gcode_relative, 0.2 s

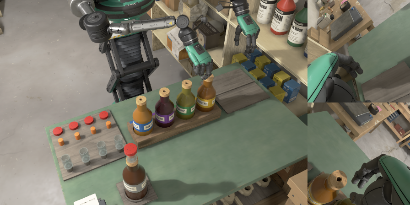R 584 103 245, 0 -1 -100, 96 27 0, 14, tips 15 33 125, 24 62 126, 7 61 125, -10 40 66, -21 39 60. L 521 342 257, 0 -1 -100, -100 -7 0, 53, tips 15 -13 124, 24 -80 126, 7 -81 125, -10 -40 66, -22 -40 59. Base. Camera 1367 -437 1043, -65 27 -71, 41 91 -3

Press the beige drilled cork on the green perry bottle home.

T1 G91 G1 X-0.7 Y-30.6 Z-0.9 A0.1 B-0.2 C-3.0 S13.8
T2 G91 G1 X0.0 Y0.0 Z0.0 A0.0 B0.0 C0.0 S52.7
